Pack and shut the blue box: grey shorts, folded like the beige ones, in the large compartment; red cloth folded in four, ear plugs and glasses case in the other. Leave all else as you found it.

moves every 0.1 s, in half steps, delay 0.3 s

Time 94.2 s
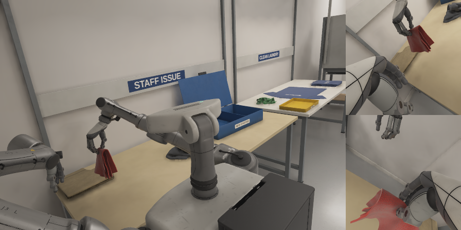C517 R393617511500600500420500440006t517542633i526563635m506564635r489560632e479586478 L378614435500600502524502403040t514477634i525421635m507421635r489421631e391542323

Rt502522491 L504498499
Rt502522491
Rt502522491
Rt502522491 B500498500
Rt502522491 B501495500
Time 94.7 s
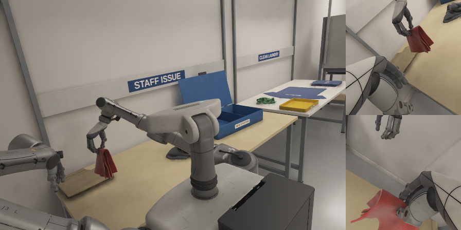C517 R393617511500600500420500440006t517542633i526563635m506564635r489560632e480586479 L378614435500600502524502403040t514477634i525421635m507421635r489421631e391542323

R510500496t502522491 B502490500
Rt502522491 B502486500
Rt502522491 B502482500
Rt502522491 B503478500
Rt502522491 B504474500
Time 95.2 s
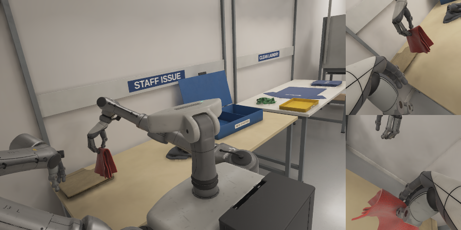C517 R394617513500600501420500440006t517542633i526563635m506564635r489560632e481586480 L379614436500600502524502403040t514477634i525421635m507421635r489421631e392542324

Rt502522491 B504471500
Rt502522491 B505467500
Rt502522491 B506463500
Rt502522491 B506459499
Rt502522491 B506456499
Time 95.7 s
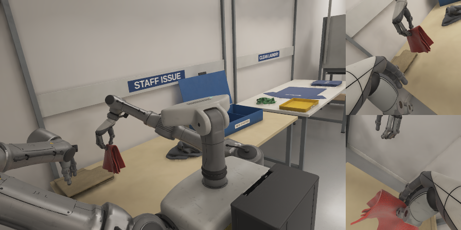C517 R402617522500600500420500440006t517542633i526563635m506564635r489560632e489586490 L387614446500600502524502403040t514477634i525421635m507421635r489421631e400542334

Rt502522491 B507452500
Rt502522491 B508449500
Rt502522491 B508446500
Rt502522491 B508444500
Rt502522491 B508441500
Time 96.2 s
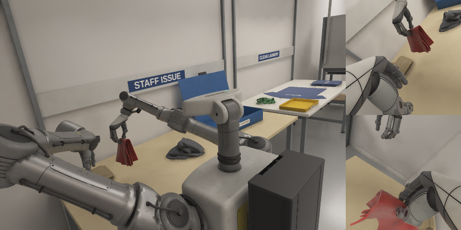C517 R417617540500600500420500440006t517541633i526563635m506564635r489560632e504586507 L402613463500600502523502403040t514477634i525421635m507421635r489421631e414542351

Rt502522491 B509438499
Rt502522491 B510435499
Rt502522491 B510433499
Rt502522491 B510432500
Rt502522491 B510430500
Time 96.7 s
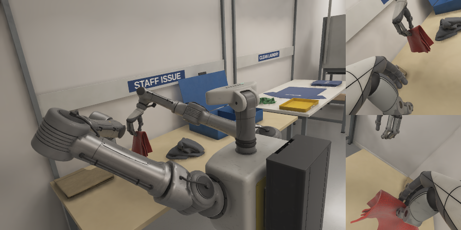C517 R437617563500600500420500440006t517541633i526563635m506564635r489560632e523586531 L422614486500600502523502403040t514477634i525421635m507421635r489421631e434542375

Rt502522491 B510428500
Rt502522491 B510426499
Rt502522491 B511426499
Rt502522491 B511425499
Rt502522491 B511424500
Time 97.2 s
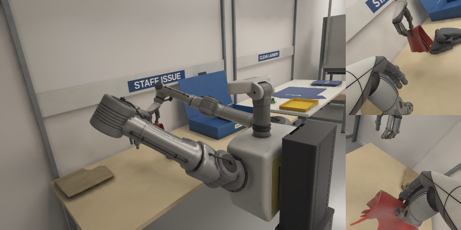C517 R461617592500600500420500440006t517541633i526563635m506564635r489560632e547586559 L446614515500600502523502403040t514477634i525421635m507421635r489421631e458542403

Rt502522491 B512423500
Rt502522491 B512423500
Rt502522491 B511423499
Rt502522491 B511423499
Rt502522491 B511423500
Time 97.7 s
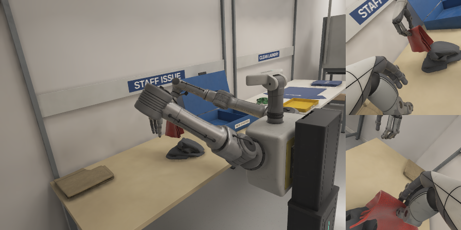C517 R485617620500600500420500440006t517541633i526563635m506564635r489560632e574586590 L469614543500600502523502403040t514477634i525421635m507421635r489421631e484542434

Rt502522491 B511423500
Rt502522491 B511424499
Rt502522491 B511426499
Rt502522491 B511427500
Rt502522491 B511428500
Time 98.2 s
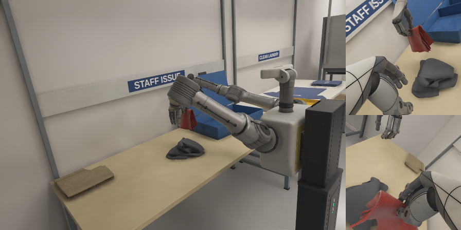C517 R514617655500600500420500441006t517541633i526563635m506564635r489560632e601586622 L499614578500600502523502403040t514477634i525421635m507421635r489421631e511542466

Rt502522491 B510430500
Rt502522491 B510432499
Rt502522491 B510434499
Rt502522491 B509436500
Rt502522491 B509439500
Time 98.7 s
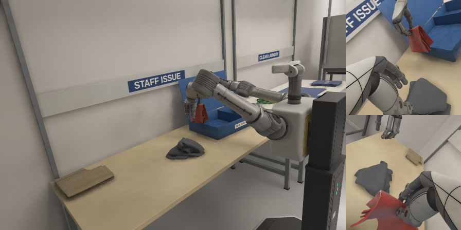C517 R540617685500600500419500441006t517541633i526563635m506564635r489560632e626586652 L524614608500600502523502403040t514477634i525421635m507421635r489421631e536542496

Rt502522491 B509441500
Rt502522491 B508444500
Rt502522491 B507446500
Rt502522491 B507450499
Rt502522491 B507453499
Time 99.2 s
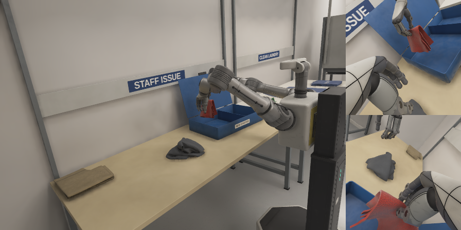C517 R562617711500600500419500441006t517541633i526563635m506564635r489560632e648586677 L547613634500600502523502403040t514477634i525421635m507421635r489421631e558542522

Rt502522491 B507456500
Rt502522491 B506459500
Rt502522491 B505464500
Rt502522491 B505467500
Rt502522491 B504471500
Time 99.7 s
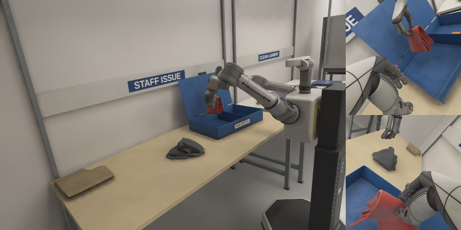C517 R578617730500600500419500441006t517541633i526563635m506564635r489560632e666586698 L563613653500600502522502403040t514477634i525421635m507421635r489421631e575542542

Rt502522491 B504475500
Rt502522491 B503479500
Rt502522491 B503482500
Rt502522491 B502486500
Rt502522491 B501491500
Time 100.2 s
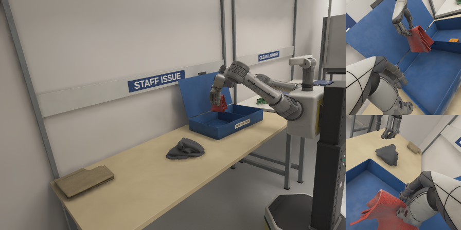C517 R591617744500600500419500441006t517541633i526563635m506564635r489560632e677586711 L575613668500600502523502403040t514477634i525421635m507421635r489421631e586542555

Rt502522491 B500495500
Rt502522491
Rt502522491
Rt502522491
Rt502522491
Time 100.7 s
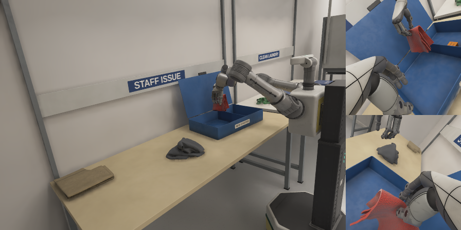C517 R595617749500600500419500441006t517541633i526563635m506564635r489560632e681586716 L579613673500600501522502403040t514477634i525421635m507421635r489421631e590542560

Rt502522491
Rt502522491
Rt502522491
Rt502522491
Rt502522491
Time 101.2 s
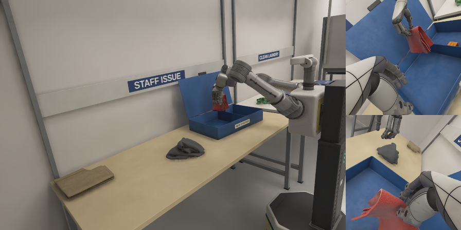C517 R595617749500600500419500441006t517541633i526563635m506564635r489560632e681586716 L579614673500600502523502403040t514477634i525421635m507421635r489421631e591542560

Rt502522491
Rt502522491
Rt502522491
Rt502522491
Rt502522491
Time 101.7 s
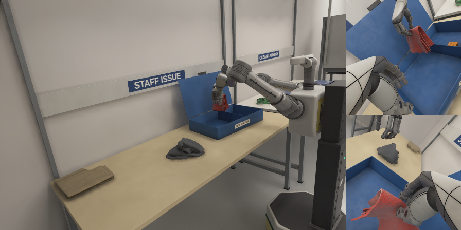C517 R595617749500600500419500441006t517541633i526563635m506564635r489560632e681586716 L579614673500600502523502403040t514477634i525421635m507421635r489421631e591542560

Rt502522491
Rt502522491
Rt502522491
Rt502522491
Rt502522491
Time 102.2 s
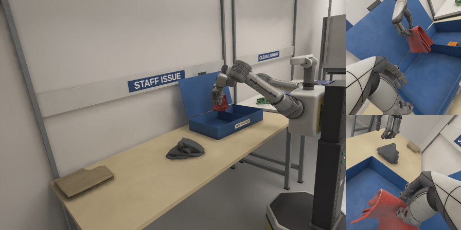C517 R595617749500600500419500441006t517541633i526563635m506564635r489560632e681586716 L579614673500600502523502403040t514477634i525421635m507421635r489421631e591542560

Rt502522491
R509502494t502522491 L504502499
R509514494t502522491e495514495 L504512499e497516509
R508530497t502522491e492526489 L504528499e499532508
R507546495t502522491e498546498 L502544500e497544509
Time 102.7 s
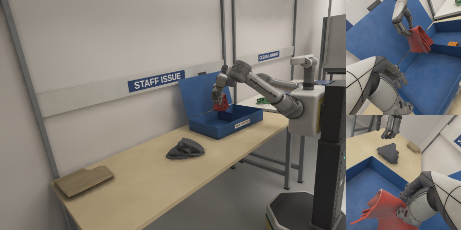C517 R595617749500600500419500441006t517541633i526563635m506564635r489560632e681586716 L579614673500600502523502403040t514477634i525421635m507421635r489421631e591542560

R507552495t502522491e506560511 L502552500e495548509
R510552496t502522491e503558508 L504552501e495548509
R510546496t502522491e498548500 L504544499e497546509
R508540497t502522491e495542495 L504540497e499544506
R507536495t502522491e492534489 L504536497e499542506
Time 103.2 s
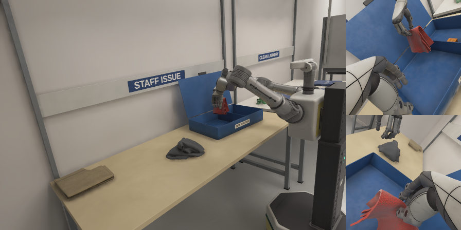C517 R595625749500600500419500441006t517541633i526563635m506564635r489560632e682596717 L579621672500600502522502403040t514477634i525421635m507421635r489421631e590550561

R507526495t502522491e484516476 L504524499e501536506
Rt502522491
Rt502522491
Rt502522491
Rt502522491
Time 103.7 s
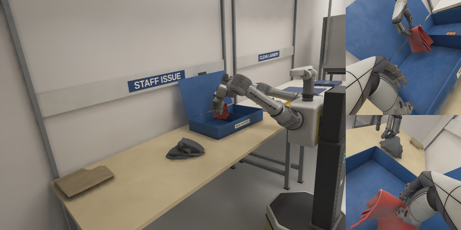C517 R595637749500600500419500441006t517541633i526563635m506564635r489560632e682606716 L579634672500600502522502403040t514477634i525421635m507421635r489421631e590561560

Rt502522491
Rt502522491 L502500500
R508500497t502522491
R515504504t502522491
R520508509t502522491
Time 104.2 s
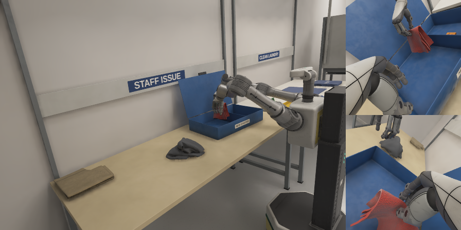C517 R595637749500600500419500441006t517541633i526563635m506564635r489560632e681606715 L580633673500600502523502403040t514477634i525421635m507421635r489421631e591562560

R528516522t502522491
R533520529t502522491
R535522528t502522491
R535522528t502522491
R537522528t502522491
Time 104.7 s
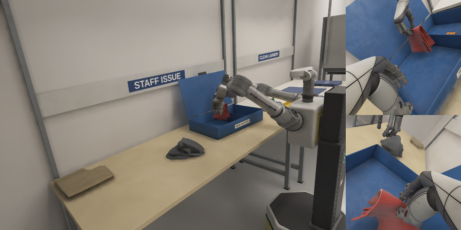C517 R597639751500600501419500441006t517541633i526563635m506564635r489560632e683609718 L579633672500600502523502403040t514477634i525421635m507421635r489421631e591562560

R537522528t502522491
R539520528t502522491
R539520528t502522491
R539520528t502522491
R537522526t502522491
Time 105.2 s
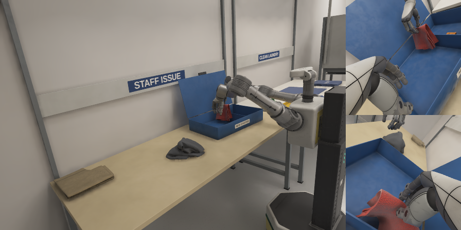C517 R604645760500600500419500441006t517541633i526563635m506564635r489560632e690614725 L579634672500600502523502403040t514477634i525421635m507421635r489421631e591562560

R537520526t502522491
R537520526t502522491
R537522526t502522491
R537524524t502522491
R537526524t502522491
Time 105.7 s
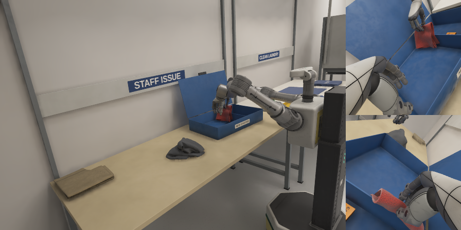C517 R613650768500600500419500441006t517541633i526563635m506563635r489560632e696619730 L579633673500600502523502403040t514477634i525421635m507421635r489421631e591562560

R536528522t502522491
R536528522t502522491
R534528521t502522491
R527522516t502522491
R522518510t502522491
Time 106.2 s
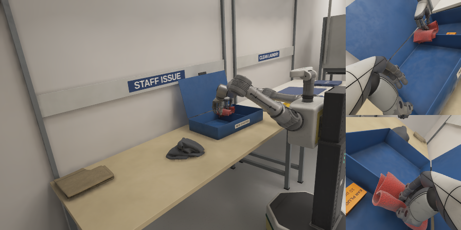C517 R622658777500600500419500441006t517541633i526563635m506563635r489560632e701623734 L579633673500600502523502403040t514477634i525421635m507421635r489421631e590562560

Rt502522491
Rt502522491
R503496495t502522491
Rt502522491
Rt502522491
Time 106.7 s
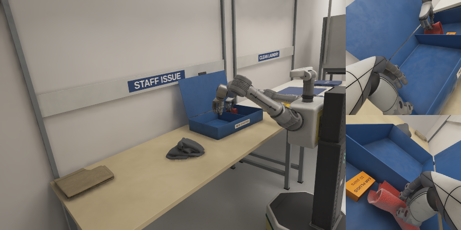C517 R628664781500600500419500441006t517541633i526563635m506563635r489560632e704626735 L580634673500600502523502403040t514477634i525421635m507421635r489421631e590562560

Rt502522491
Rt502522491
R505498493t502522491
R507498493t502522491
Rt502522491
Rt502522491
Rt502522491
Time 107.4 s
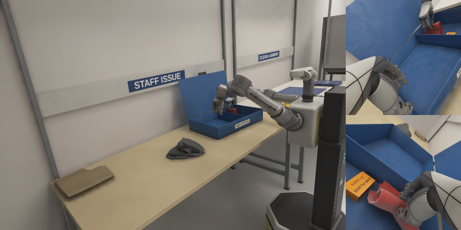C517 R628663781500600500419500441006t517541633i526563635m506563635r489560632e704626736 L579633673500600502523502403040t514477634i525421635m507421635r489421631e591562560

Rt502522491
R506500497t502522491
R510506500t502522491
R515512506t502522491
R522518510t502522491
R524520512t502522491
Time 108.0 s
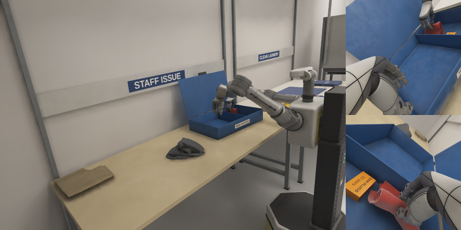C517 R628664781500600500419500441006t517541633i526563635m506563635r489560632e705627736 L579634673500600502523502403040t514477634i525421635m507421635r489421631e591562560

R524520512t502522491
R524518512t502522491
R527520514t502522491
R527520514t502522491
R526520512t502522491
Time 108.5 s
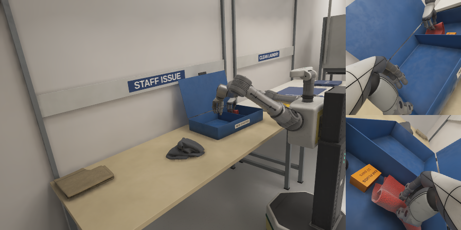C517 R633669785500600500419500441006t517541633i526563635m506563635r489560632e707629737 L580633673500600502523502403040t514477634i525421635m507421635r489421631e591562560

R524520512t502522491
R527520514t502522491
R524516508t502522491
R519514505t502522491
R514508502t502522491
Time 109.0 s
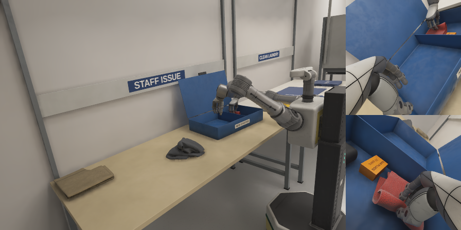C517 R638674790500600500419500441006t517541633i526563635m506563635r489560632e708630737 L580633673500600502523502403040t514477634i525421635m507421635r489421631e591562560

Rt502522491
Rt502522491
R505498493t502522491
Rt502522491
Rt502522491
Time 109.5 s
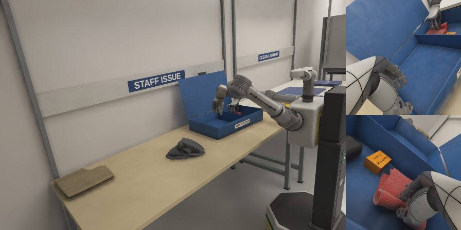C517 R642678792500600500419500441006t517541633i526563635m506563635r489560632e706629737 L579633673500600502523502403040t514477634i525421635m507421635r489421631e591562560

R503498493t502522491e480488491
R503498491t502522491e487494496 B501498500
R500498486t502522491e516516509 B502496500
R502500486t502522491e529532515 B502494500
R499502482500502500500t502522491e529532513 B503493500
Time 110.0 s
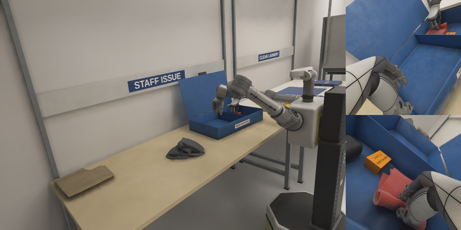C517 R641678792500600500419500441006t517541633i526563635m506563635r489560632e706628736 L580633673500600502523502403040t514477634i525421635m507421635r489421631e591562560

R496498478t502522491 B504491500
R494498475t502522491 B504490500
R493500473t502522491 B504488501
R493500471t502522491 B505487501
R491498471t502522491 B506486500
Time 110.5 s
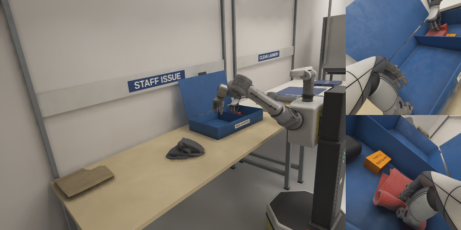C517 R642678792500600501419501442006t517541633i526563635m506563635r489560632e714635743 L581633676500600502523502403040t514477634i525421635m507421635r489421631e592562564

R489498471t502522491 B506485500
R489500469t502522491 B506485500
R489498469t502522491 B506485500
R489498469t502522491 B506485500
R489498469t502522491 B506485501
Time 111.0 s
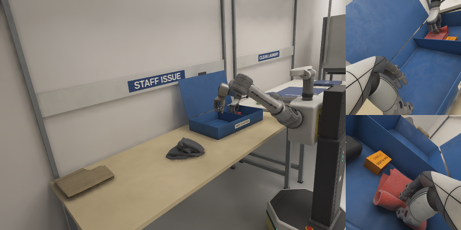C517 R642678792500600501419501441006t517541633i526563635m506563635r489560632e723641750 L585634683500600502523502403040t514477634i525421635m507421635r489421631e596562570

R489498471t502522491 B506485500
R489498473t502522491 B506486500
R492500475t502522491 B505488500
R492498477t502522491 B504489500
R492496479t502522491 B504491500
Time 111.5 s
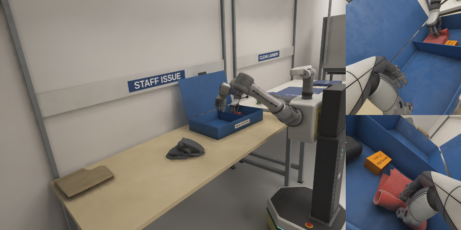C517 R642678792500600501419501441006t517541633i526563635m506563635r489560632e728645758 L589633691500600502523502403040t514477634i525421635m507421635r489421631e600562578

R495498485t502522491 B503492501
R496500489t502522491 B502494500
R498498490t502522491 B502496500
Rt502522491 B501498500
Rt502522491
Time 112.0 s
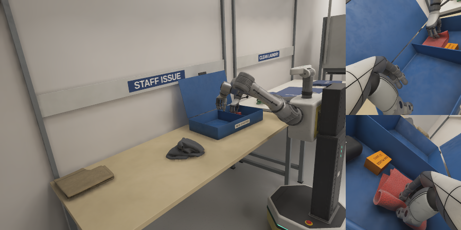C517 R642678792500600500419500441006t517541633i526563635m506563635r489560632e731647763 L591634695500600502523502403040t514477634i525421635m507421635r489421631e602562583

R502498498t502522491
Rt502522491
Rt502522491
Rt502522491
Rt502522491
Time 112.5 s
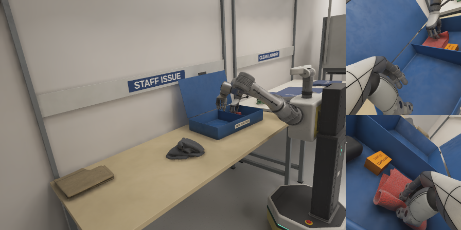C517 R642678792500600500419500441006t517541633i526563635m506563635r489560632e732647764 L591633696500600502523502403040t514477634i525421635m507421635r489421631e603562584

Rt502522491
Rt502522491
Rt502522491
Rt502522491
Rt502522491
R504500501t502522491
R507502505t502522491
R508504509t502522491
R508504509t502522491
R508504509t502522491
R507504507t502523491
R507502505t502523491
Rt502523491r500497499
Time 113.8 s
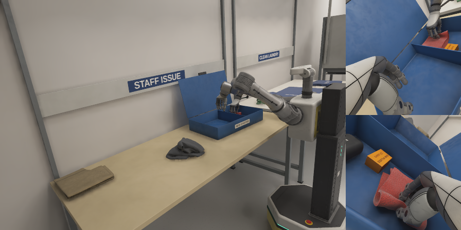C517 R643679793500600500419500441006t517541633i526563635m506563635r489560632e732647764 L591633696500600502523502403040t514477634i525421635m507421635r489421631e603562584

Rt502523491
Rt502523491
Rt502523491
R502502500502500498500t502522491
Rt502522491i497485495
R504500501503500495500t501516494i497489497m500494498r500498499
R504498501505500493500t500505498i498495498m500498499r500502499
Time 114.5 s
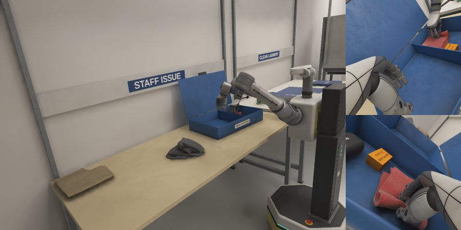C517 R643679794500600500419500441006t517542634i526563635m506564635r489560632e732647764 L591633696500600502523502403040t514477634i525421635m507421635r489421631e603562584

R504498499507500491500t499495500i499502499m500502500r500506499
R504498499507500493500t500497500i500500499m499500500r500503499
R504496501505500493500t499495500i500503500m500503500r500505500
R504496501505500493500m500502500r500503500
R504494499505500493500t499494500i499505500m500506500r500505500
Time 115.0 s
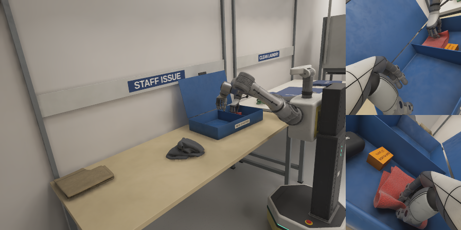C517 R644679795505600503419506441010t517538634i525564635m507565635r489563631e731646764 L591634696500600502523502403040t514477634i525421635m507421635r489421631e603562584

R504492499507500493500t500497500i499503500m500503500r500502500
R504486501507500493500t499497500i499506500m500506500r500504500
R506480501507500491500t500499500i500504500m500504500
R508472501505500491500t500499500i500503500m500502500r500503500
R510464500505500493500t500499500i501500500r500502500
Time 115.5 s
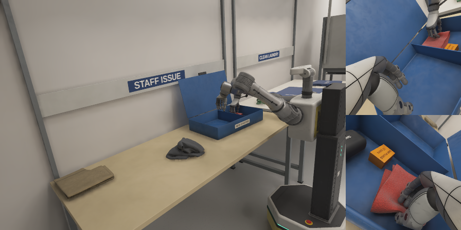C517 R645678795511599508420514441023t515531634i525570635m506570635r489569631e729643764 L591634696500600502523502403040t514477634i525421635m507421635r489421631e603562584

R510458498505500495500
R507454495503500495500t500499500
R506448489500500500500
R506444485495500507500
R503448483495500507500
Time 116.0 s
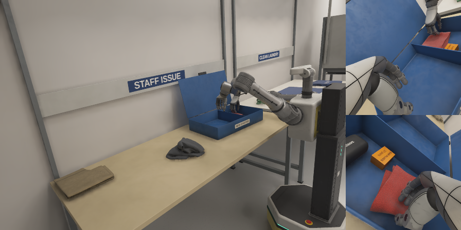C517 R646672796517598513421521442027t515530634i525573635m506573635r489573631e728638764 L591634696500600502523502403040t514477634i525421635m507421635r489421631e603562584

R504460485497500505500
R503476491
hold
R502498498498500500500
R502500498
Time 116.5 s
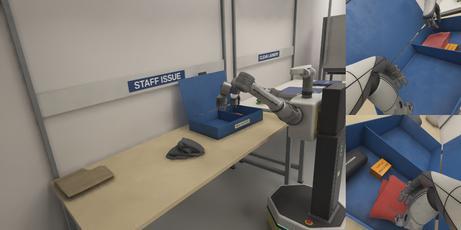C517 R647658793514598511421518442028t515529634i525573635m506573635r489573631e729633765 L591633696500600502523502403040t514477634i525421635m507421635r489421631e603562584

R504496497500502500500t500498500i500501500m500501500r500501500 L504498497t500501500i500499500m500499500r500498500
R509480492498506502500 L507496493
R518458485497512507500r500502500 L510494488500498500500e493510495
R527434477495518509500t500498500i500503500m500503500r500503500 L515492483498496500500t500502500i500498500m500498500r500498500e488518488
R533420470495524509500i500501500m500502500r500502500 L519494479i500499500m500499500r500499500e487522484
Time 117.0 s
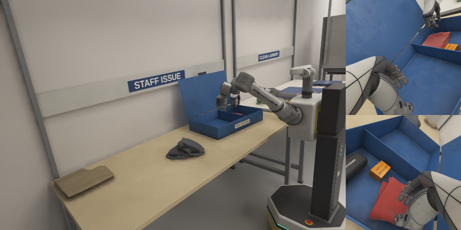C517 R647657792514598510420518442028t515529634i525573635m506573635r489573631e729633765 L591634696500600502523502403040t514477634i525421635m507421635r489421631e603562584

R539424467494528511500t499496500i500504500m500504500r500504500 L516494477498498500500t499504500i500496500m500497500r500497500e489518484
R541442467494528511500t500499500i500501500m500501500r500501500 L515494479498496498500t500501500i500499500m500499500r500499500e494512487
R543464466493528509500t499496500i500504500m500504500r500504500e559504512 L513496483t500503500i500497500m500497500r500497500
R541478467497530505500t500499500i500501500m500501500r500501500 L513498483t500501500i500499500m500499500r500499500
R543484466498532502500t499496500i500504500m500504500r500504500 L511498484t500503500i500498500m500497500r500497500
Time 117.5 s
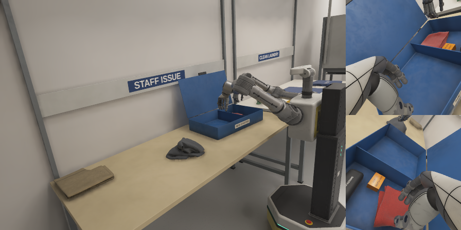C517 R653643787509599506412511455034t515526634i525575635m506576635r488576631e740632769 L594632692499600501525501403044t514479634i525419635m507419635r489418631e601566579

R545488464498534502500t500499500i500501500m500501500r500501500 L511498484t500501500m500499500r500499500
R545490464498534502500t499496500i500504500m500504500r500504500 L512500486500498500500t500502500i500498500m500498500r500498500
R547490464498532502500t500499500i500501500m500501500r500501500 L512498486
R547490466498532502500t499496500i500504500m500504500r500504500 L508498486t500502500i500498500m500498500r500498500
R549492465498532502500t500499500i500501500m500501500r500501500 L508498486i500499500m500499500r500499500
